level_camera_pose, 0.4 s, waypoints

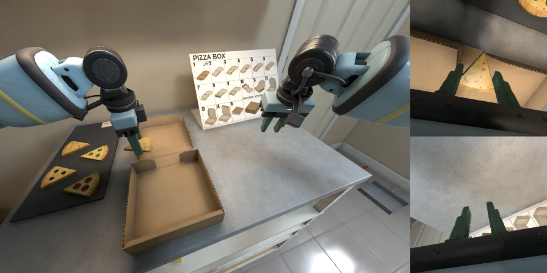R 204 255 359, 1 95 31, -100 -1 4, 30. L -198 278 309, 0 100 1, -37 -1 93, 54. Base. Head 3 39. Camera 359, 0 63 78, 100 0 0
R551564340501595531400499504030 L451569327500600501463499593054 B500500500 E500500

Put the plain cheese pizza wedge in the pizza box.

L485569305500600500460500591048
